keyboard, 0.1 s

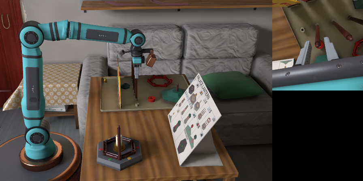R 5 756 1657, 0 100 0, -9 0 100, 32. Base. Camera 931, 0 46 89, 100 0 0

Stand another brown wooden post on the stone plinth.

> f4
